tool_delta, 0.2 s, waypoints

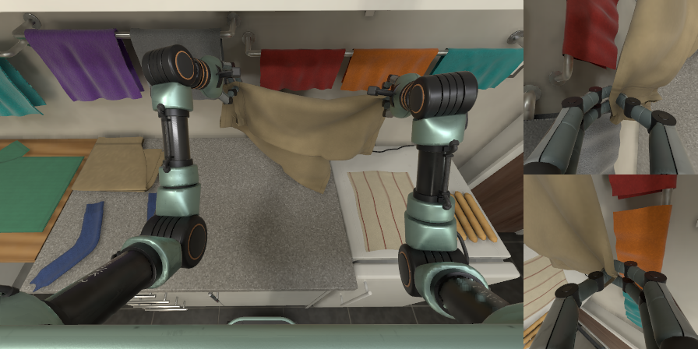R 322 374 512, 13 59 80, 10 -81 58, 0, tips 0 -6 144, 12 7 146, -12 6 147. L -74 373 569, 40 59 71, 2 76 -65, 1, tips 0 15 144, 12 -2 146, -12 -3 146. Base. Head 0 54. Camera 909, 0 81 58, 100 0 0

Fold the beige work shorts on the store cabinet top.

R497517493492500500500t500528481i500479489m500475486 L502486490508501501499t500473485i500523486m500522486 B500500500
